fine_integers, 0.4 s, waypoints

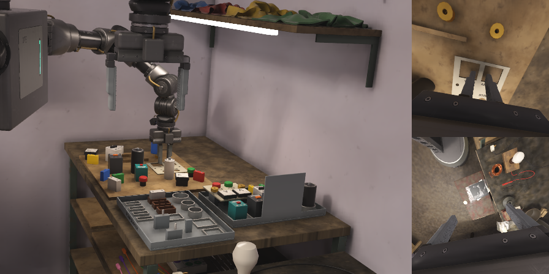R 461 -477 448, 0 0 -100, 97 26 0, 110. L 476 532 33, 0 0 -100, 93 37 0, 23. Camera 514 -1391 628, 6 97 -25, 100 -4 7
46082,-47697,44779,19082,24921,18,11000,47594,53206,3264,17620,25974,16,2279

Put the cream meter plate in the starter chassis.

46054,-47681,44793,19079,24924,21,11000,47554,53237,2281,17603,25965,38,0
